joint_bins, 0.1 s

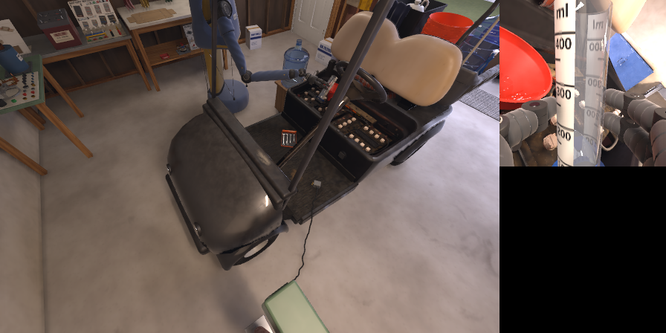R joints 29 27 -15 78 15 -36 75, 1095 -550 703, 90 -36 -24, -13 -75 65, 50, tips 0 -39 176, 15 33 178, -15 34 178. Torso joints 515. Base. Camera 685 -2346 1822, -10 58 -81, 99 16 0

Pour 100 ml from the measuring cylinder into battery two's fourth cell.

130 131 120 127 132 122 119 59 128 128 128 128 128 128 128 128 128 128 128 128 128
